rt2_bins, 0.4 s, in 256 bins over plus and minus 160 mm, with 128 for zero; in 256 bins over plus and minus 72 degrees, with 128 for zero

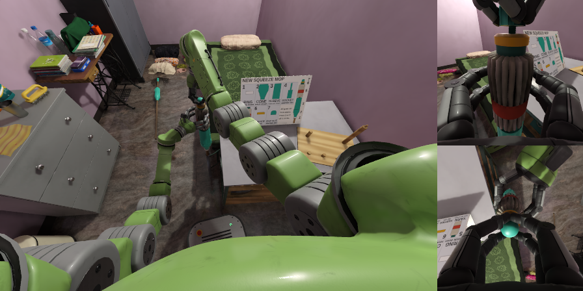R 678 -59 1080, 0 1 -100, 32 95 1, 0, tips 19 -5 144, 18 6 144, -18 12 145, -18 -13 145. L 677 -56 983, 64 -77 -9, -77 -64 0, 65, tips 19 40 146, 18 -41 146, -18 -40 146, -18 41 146. Base. Camera 98 -15 1602, 50 -12 -86, -23 -97 0

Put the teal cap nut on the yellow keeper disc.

0 128 128 128 128 129 39 255 128 128 128 128 128 128 128 127 128 128 128 128 128 128 128 128 128 128 154 128 128 128 128 128 128 128 128 128 128 128 128 128 128 128
